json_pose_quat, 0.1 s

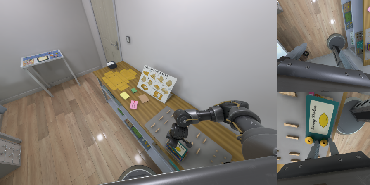R 310 -264 84, 0 0 -100, -83 55 0, 31. L 349 468 570, 0 0 -100, 0 -100 0, 110. Base. Head -7 46. Camera 130 -10 820, 69 -9 -72, -12 -99 0
{"right": {"position": [0.310, -0.264, 0.084], "rotation": [0.001, 0.474, -0.881, 0.001], "gripper": 0.031}, "left": {"position": [0.349, 0.468, 0.570], "rotation": [0.000, 1.000, 0.000, 0.000], "gripper": 0.110}, "base": [0.000, 0.000, 0.000], "head": [-0.124, 0.802]}

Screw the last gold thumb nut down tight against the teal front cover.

{"right": {"position": [0.310, -0.265, 0.100]}}
